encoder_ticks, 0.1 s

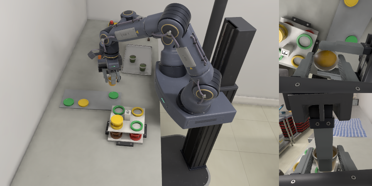R joints 57 78 70 111 -14 35 -88, 423 -12 224, 0 99 -16, 100 0 0, 47. L joints -28 40 7 93 -21 63 47, 423 -13 229, -5 -1 -100, 0 -100 1, 49. Torso joints 573. Base. Camera 587 934 962, -23 -73 -65, -97 24 8
2691,2934,2846,3315,1888,2443,1042,47,1727,2501,2129,3108,1805,2765,2584,49,573,0,0,2048

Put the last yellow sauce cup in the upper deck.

2690,2936,2845,3314,1888,2443,1042,68,1726,2501,2129,3107,1805,2765,2584,45,573,0,0,2048
